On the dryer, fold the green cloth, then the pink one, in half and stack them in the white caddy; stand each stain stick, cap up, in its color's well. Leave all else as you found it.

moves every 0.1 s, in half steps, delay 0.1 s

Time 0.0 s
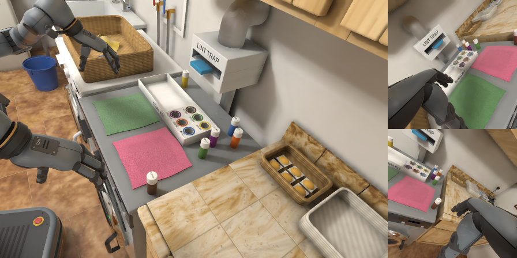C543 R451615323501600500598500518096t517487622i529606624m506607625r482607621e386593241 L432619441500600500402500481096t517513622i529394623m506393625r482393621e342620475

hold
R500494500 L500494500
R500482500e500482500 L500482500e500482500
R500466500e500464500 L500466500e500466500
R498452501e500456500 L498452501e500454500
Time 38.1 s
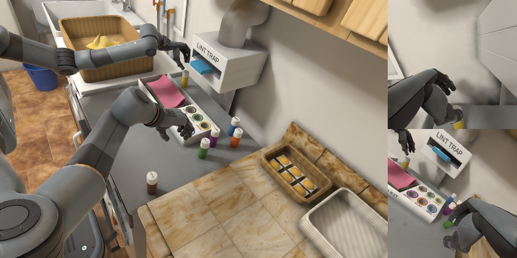C543 R505634376514599509584483551034t517521623i526572625m506572624r485572621e456571270 L512636503552585487443523421045t517484623i526423624m506423625r485423621e391630463

R499498467496500502500e470488482
R500500473e476496483
R500498482 L501500502
hold
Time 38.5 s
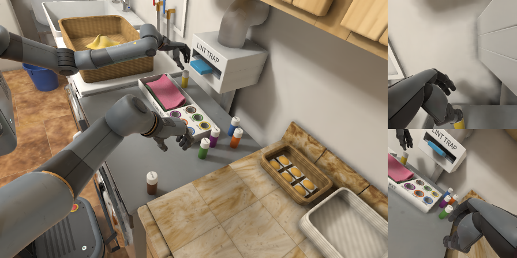C543 R504633368513599507585486551034t517521623i526572625m506572624r485572621e450569267 L512637504552585487443523421045t517484623i526423624m506423625r485423621e391630463

hold
R500498500
hold
R500500500
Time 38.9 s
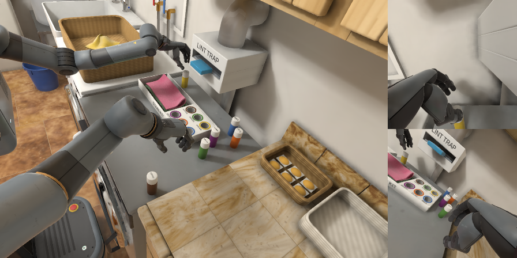C543 R504633368513599507585486551034t517521623i526572625m506572624r485572621e450568267 L512637504552585487443523421045t517484623i526423624m506423625r485423621e391630463

L500508500
L502524499
L502544499499500498500
L503554501
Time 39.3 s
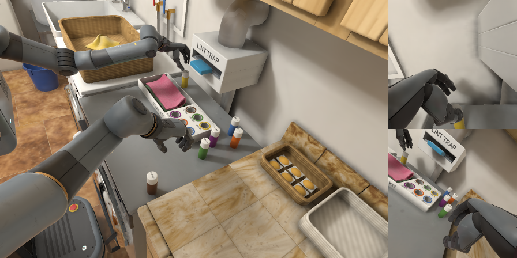C543 R504633368513599507585486551034t517521623i526572625m506572624r485572621e450568267 L512640504552585487443523421045t517484623i526423624m506423625r485423621e391631462

L500554500
L499542498
L500526500
hold
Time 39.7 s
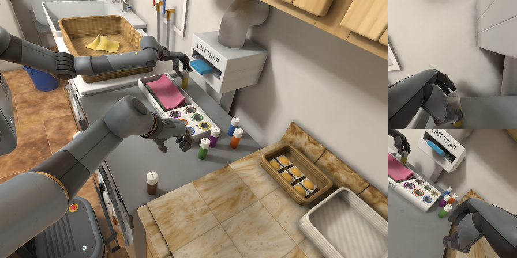C543 R504633368513599507585486551034t517521623i526572625m506572624r485572621e450568267 L512650504552584487443523421045t517484623i526423624m506423625r485423621e390634460

L500502500
hold
Lt500499500m500501500r500501500
Lt500494500i499506500m500506500r501506500
Lt500488500i499511500m500512500r501512500
Lt500489500i499511500m500512500r501512500
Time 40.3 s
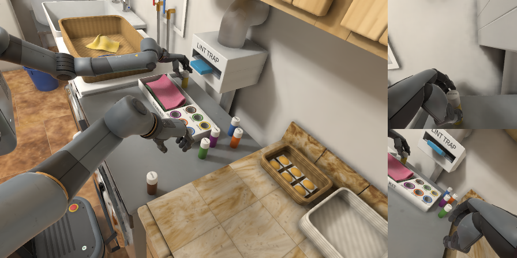C543 R504633368513599507585486551034t517521623i526572625m506572624r485572621e450568267 L512651504552584487444523421038t517481623i526426624m506426625r485426621e390634460

Lt500490500i499511500
Lt500500499i500501500m500500499r500504500
Lt501495498i500501499m500501499
Lt501490497i500503498m500502498
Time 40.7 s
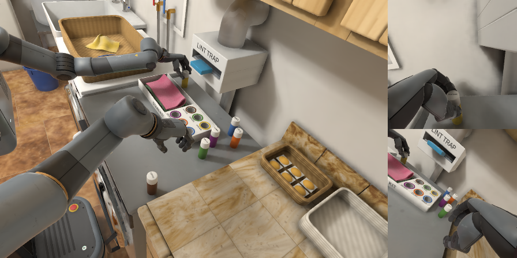C543 R504633368513599507585486551034t517521623i526572625m506572624r485572621e450568267 L512651504552584487444523421028t516477624i525432625m506433625r486436621e390634460

Lt501488498i500505499m500503499
Li500506499m500504499r500501500
Lm500505499
L500484500t501489498i499507499m500506499r500502500
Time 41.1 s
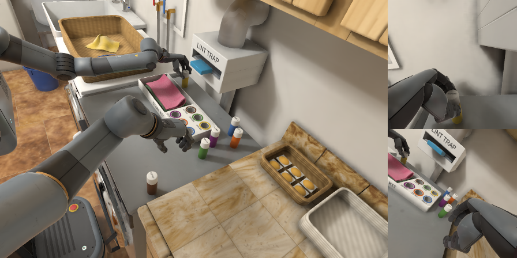C543 R504633368513599507585486551034t517521623i526572625m506572624r485572621e450568267 L512651504552584487444523421026t517475623i525431625m506432625r486437621e390634460

L500460500
L500434500
L500418500
L493418486
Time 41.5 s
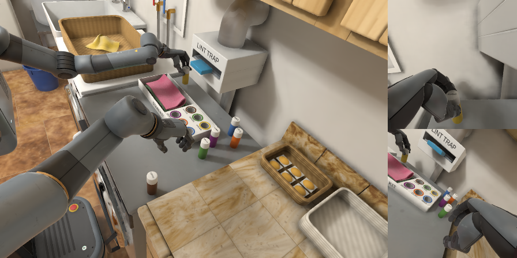C543 R504633368513599507585486551034t517521623i526572625m506572624r485572621e450568267 L512641504552584487444523421026t516475624i525432625m506433625r486439621e391630462

L486424464e497492511
L477452438
L468482413498500501500
L463504398
